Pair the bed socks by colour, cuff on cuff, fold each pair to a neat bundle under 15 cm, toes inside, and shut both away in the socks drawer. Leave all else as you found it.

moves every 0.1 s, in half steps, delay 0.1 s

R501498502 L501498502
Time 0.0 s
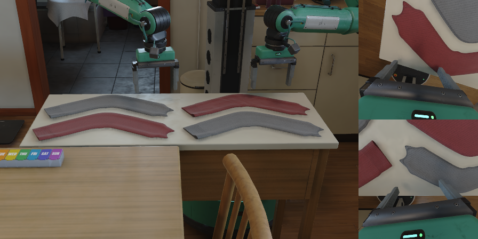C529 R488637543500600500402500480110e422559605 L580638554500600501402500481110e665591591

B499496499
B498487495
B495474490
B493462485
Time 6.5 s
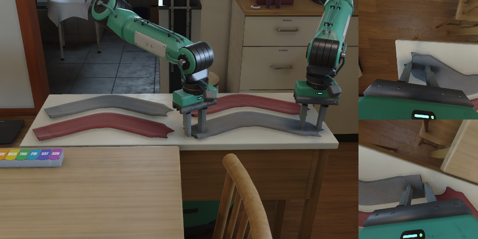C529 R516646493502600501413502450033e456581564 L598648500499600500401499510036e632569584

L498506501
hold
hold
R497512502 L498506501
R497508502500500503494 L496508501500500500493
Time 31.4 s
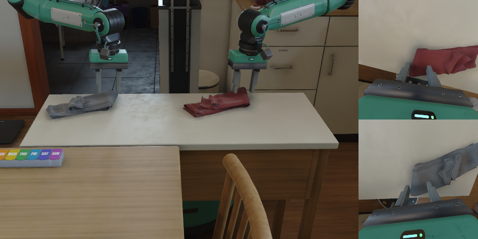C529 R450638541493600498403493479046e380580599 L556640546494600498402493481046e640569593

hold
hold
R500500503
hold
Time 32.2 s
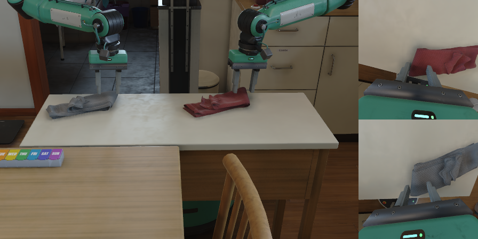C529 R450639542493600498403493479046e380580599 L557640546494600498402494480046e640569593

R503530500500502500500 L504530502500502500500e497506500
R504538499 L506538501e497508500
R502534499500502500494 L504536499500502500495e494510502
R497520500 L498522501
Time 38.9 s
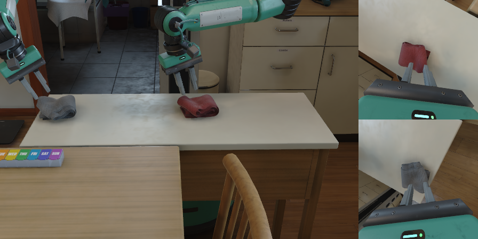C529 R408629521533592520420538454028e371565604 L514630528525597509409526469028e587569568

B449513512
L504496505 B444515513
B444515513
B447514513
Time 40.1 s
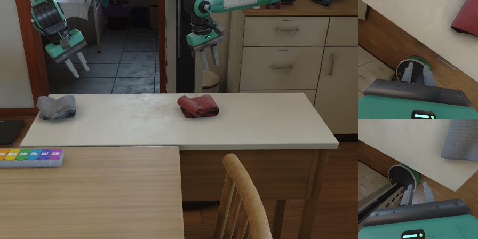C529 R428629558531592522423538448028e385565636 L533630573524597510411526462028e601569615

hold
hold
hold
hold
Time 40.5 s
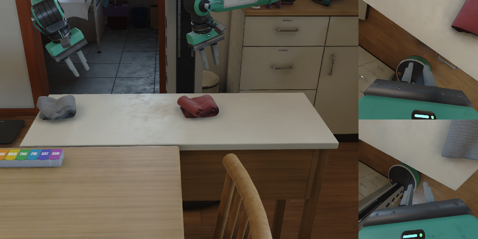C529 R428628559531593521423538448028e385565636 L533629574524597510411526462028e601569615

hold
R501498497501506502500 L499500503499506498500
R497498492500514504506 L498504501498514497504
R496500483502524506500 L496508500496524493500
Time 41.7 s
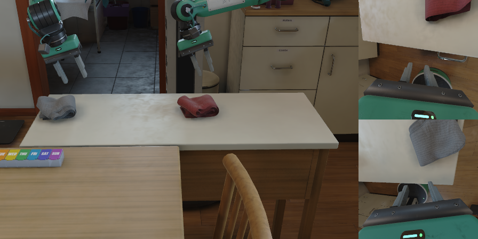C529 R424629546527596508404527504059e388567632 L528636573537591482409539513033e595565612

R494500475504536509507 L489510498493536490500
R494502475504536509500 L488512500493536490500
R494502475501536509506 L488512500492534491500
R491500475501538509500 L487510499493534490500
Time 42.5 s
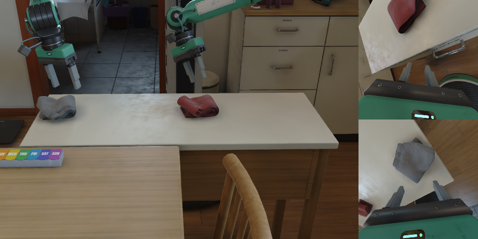C529 R420631534516599501419513557085e395568626 L522643571532583454435555552036e590562610

R492500477502536511506 L481536500493534490500e479504501
R490500478502536511500 L479542501493534490500
R492500477501536509507 L478542502495536492500
R492500477501538509500e525492472 L479542501495536492500
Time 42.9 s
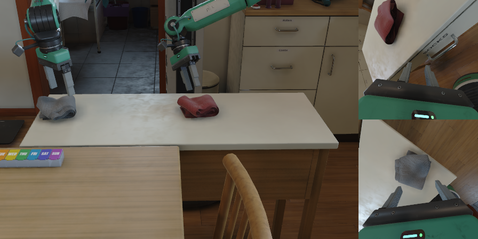C529 R417631528509600499437506578098e399568621 L517652571524578442455562565036e585564611

R493500478504538509506 L478542502492534491500
R490498478504536509500 L476542504492534491500
R491498479501534509506 L478544502495536492500
R495498484500526507500 L478542502495536492500
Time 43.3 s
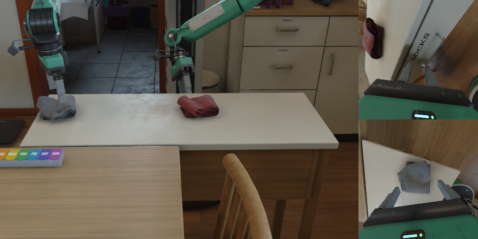C529 R415632523502600500461501592110e404566616 L512662571513573433478568570036e581567612

R499498491500516504500 L479540504495534492500e492532517
R501496497501508502500 L483530504496526493500e499534520
R501496502 L492520503497516495500e501526516
L497508502499508498500
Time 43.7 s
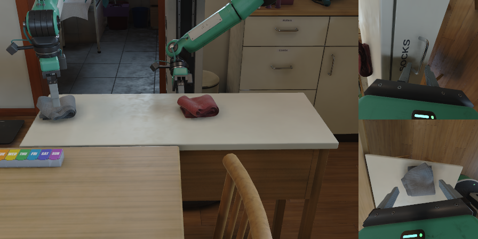C529 R415632521501600501469499595110e407565614 L508669571504571430495570571036e580573616

R500498504498500501500
hold
R501498502
hold
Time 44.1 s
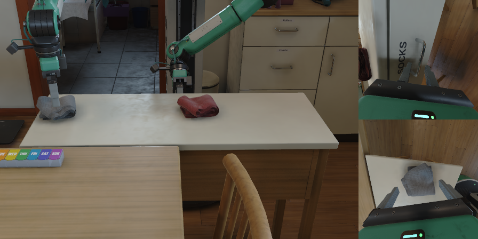C529 R414632522500600500469500595110e406566614 L507669572502571429497571571036e580574616

hold
hold
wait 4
R500514504 L502506496
R499534506 L502514489
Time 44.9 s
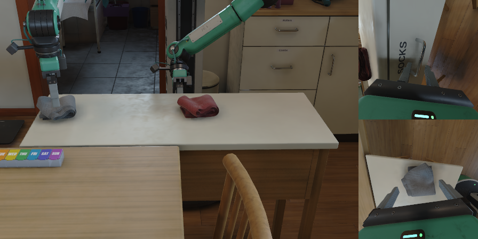C529 R414634521500600500469500595110e407566614 L508670571502571429497571571036e580574616

R497552507500498500500 L501522483
R496558505 L501526480500500500492e486524516
R497548507500498500500 L501520487e491522515
R500534507500498500480 L501508494498500501479
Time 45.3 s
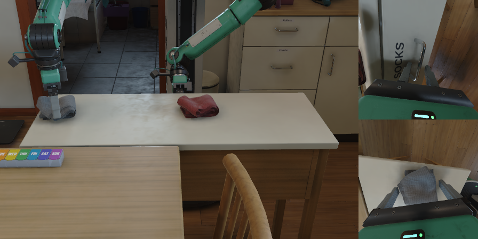C529 R413646522501600500468500595110e411570613 L508675567503571430497570571028e578578619

R500516507
R498514511504500502465 L500500500500500500490
R498514511 L500500500
R499514513506500501490 L500500504500500500500
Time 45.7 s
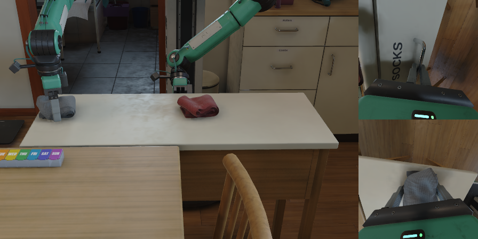C529 R413646522500600498467502594064e411570614 L508675567503570429497571570010e578578619

R498514516506500501490 L498500523
R498514516506500501490 L498500549
R496514517506502501490 L497500583
R498514518506502501490 L495502603e510516512
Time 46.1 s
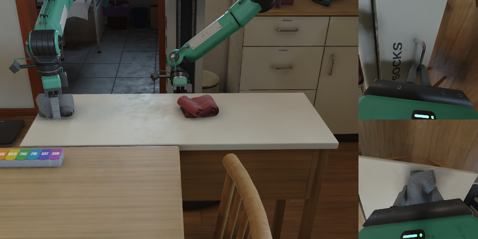C529 R413646522501600498467502594047e410570615 L508675574503570428498572570010e580580620

R498510516506500501490 L493502611e506518513
R498504516506500501490 L493502611e504522517
R499478517506500501490 L493502611e501524521
R500450519506500501490 L492504612e507538533
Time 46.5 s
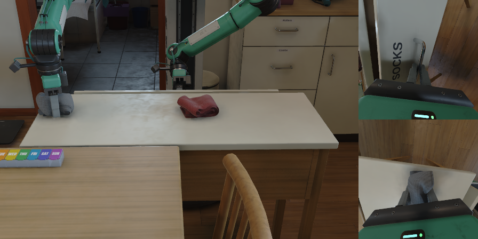C529 R413645524500600499467501594030e408570616 L507675595503569428498572569010e581583623

R501436516503500501490 L491504615e512550545
R501442513500500500490 L492504612
R501466509500500500490 L491504594
R500488504500500500490 L491504570
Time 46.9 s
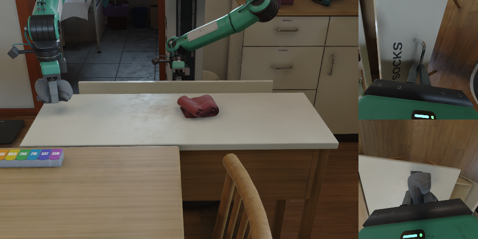C529 R413634526500600500467500594019e402568619 L507675614503569428498572569010e583592631

R501498502500500500490 L490504544
L491504527
hold
hold
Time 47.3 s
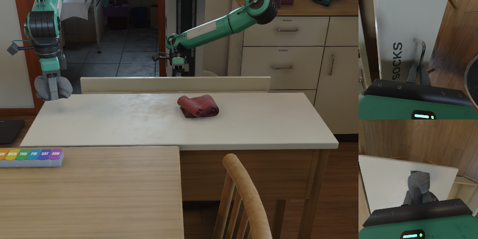C529 R413634526500600500467500594018e402568618 L507675618504569428498572569010e583593632

hold
R513496520
R528496539
R545498562e469512537
R559498581e464512544 L492504517
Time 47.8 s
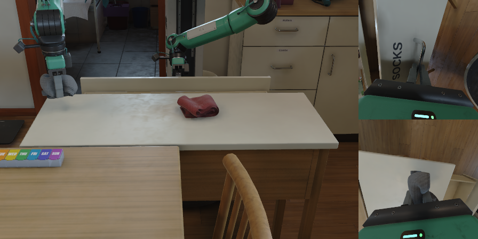C529 R420634536499600500467500594018e397570624 L507675618504569428498572569010e583593632

R567500590501502497500e467514548
R569500591
R569500591
R569500591
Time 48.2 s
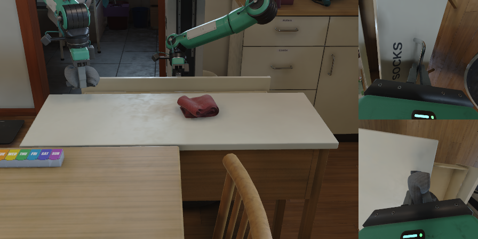C529 R435635555500600500468500595018e390572635 L507675618504569428498572569010e583593632

R570500590
R569502589500502500500
R566510584
R562524577
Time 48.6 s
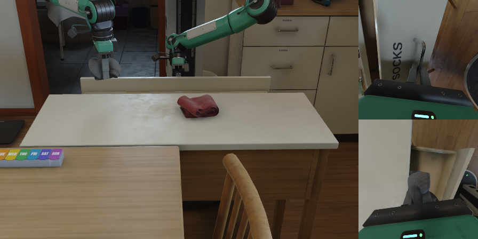C529 R450637574500600500468500595018e388576643 L507675618504569428498572569010e583593632

R553550561502500499500
R544576546e524536511
R532594532e528536510
R523600521e533538510
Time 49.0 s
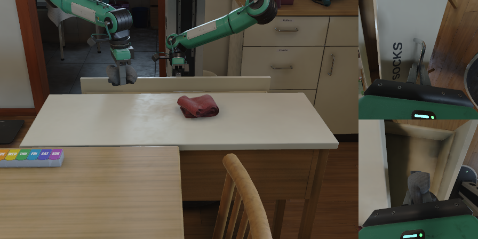C529 R458652582500600501469499595018e392583646 L507675618504569428498572569010e583593632

R513604513e535538511
R504606507e536538508
R502604503e537536505
R501596502e538532504
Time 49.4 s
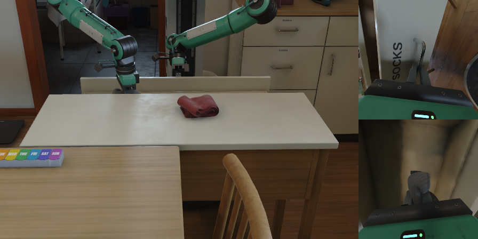C529 R459679583500600501469499595018e400592648 L507675618504569428498572569010e583593632

R499574503e532524501
R499550503498500501511
R501526502
R501506502499500498534
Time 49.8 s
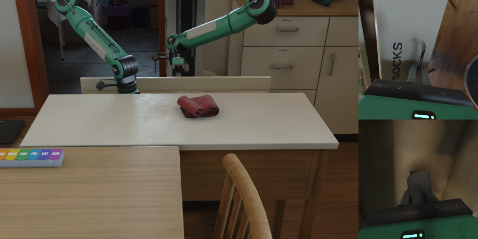C529 R460689583500600501468499595039e405596648 L507675618504569428498572569010e583593632

R499496503
R498492501500500500540
R501492502500500500532
hold
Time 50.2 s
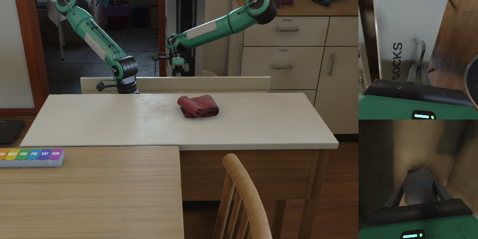C529 R459688583500600501468500595096e405595649 L507675618504569428498572569010e583593632

R501496502
hold
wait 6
R499478503
R499456503
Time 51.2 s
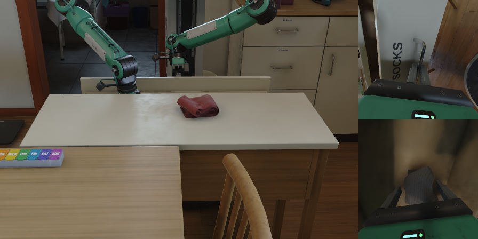C529 R459686583500600501468500595096e404595649 L507675618504569428498572569010e583593632

R500428500
R500404500
R502394499e468466487
R507392500500502500500e472466482
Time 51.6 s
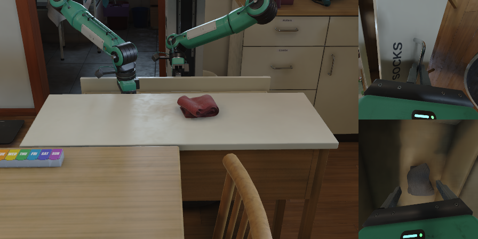C529 R459670583500600500468500595096e397589648 L507675618504569428498572569010e583593632

R521396499
R536400496500502500508
R546404494
R556408490501502502506
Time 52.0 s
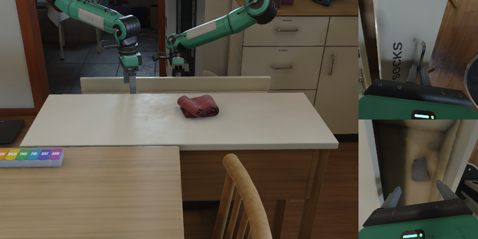C529 R466645582500600500470500595104e396585643 L507675618504569428498572569010e583593632

R560426478
R563444464500502500500
R567468445e567504438
R570488428e580502432
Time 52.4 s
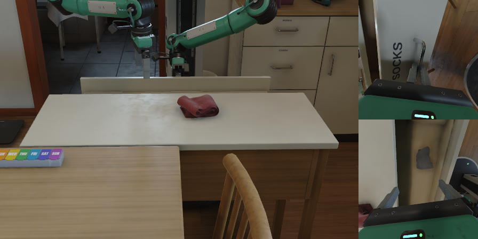C529 R478633576500600500471500596110e408586631 L507675618504569428498572569010e583593632

R571496421500502500500e588500434
R572496420e590496437
R572496420e592490440
R571498421e595484444
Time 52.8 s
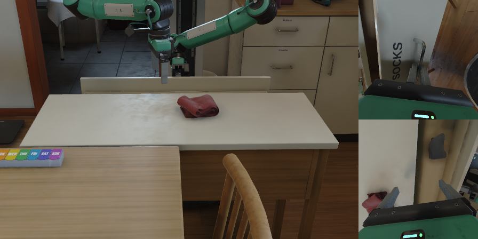C529 R494633558500600501472499596110e427585617 L507675618504569428498572569010e582593632

R571498421497502499500e596476445
R571496421
R571496421
R567498426500502500500
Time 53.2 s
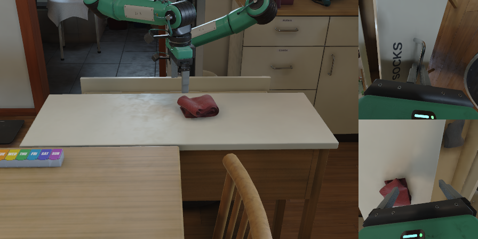C529 R512632538500600501473499596110e449579606 L507675618504569428498572569010e582593632

R551498443
R533498462
R512498482
R501498497497500499500
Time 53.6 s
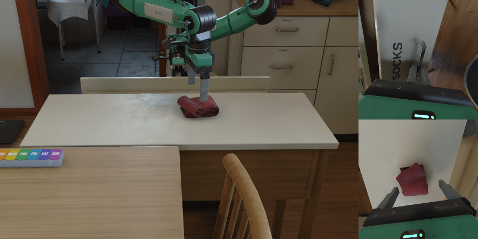C529 R520632528500600502474498597110e463572601 L507675618504569428498572569010e582593632

hold
hold
R499498503
hold
R498498501
